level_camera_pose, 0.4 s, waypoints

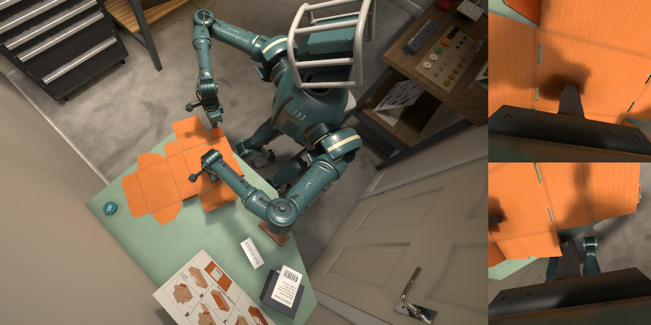R -55 925 499, 9 97 -21, -41 23 88, 0. L -59 966 294, -5 100 6, -40 -8 91, 0. Base. Camera 981, 8 94 34, 100 -8 0
R486731375509597479459523588000 L485742323495600506460492591000 B500500500

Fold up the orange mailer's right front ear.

R491734363504599491458510590000 L485745323495600506460492591000
